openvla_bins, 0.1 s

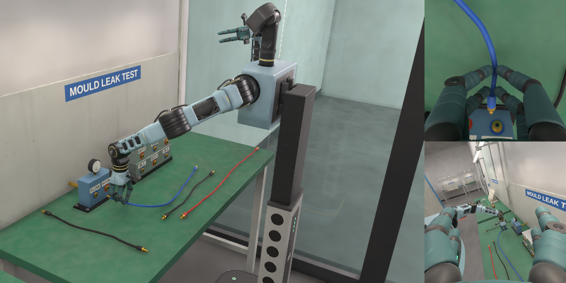R 90 -494 1961, -66 31 -68, -73 -8 68, 112, tips 19 -66 131, 19 66 131, -19 66 131, -19 -66 131. L -369 233 1698, -6 92 38, -39 33 -86, 2, tips 19 8 132, 19 -10 132, -19 -15 131, -19 5 132. Base. Camera 948, 7 -92 -38

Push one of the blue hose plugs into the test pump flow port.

128 128 128 128 128 128 255 128 128 128 128 128 128 128 128 128 128 128 128 125 129 129 128 129 128 0 128 128 128 128 128 128 128 128 128 128 128 128 128 128 128
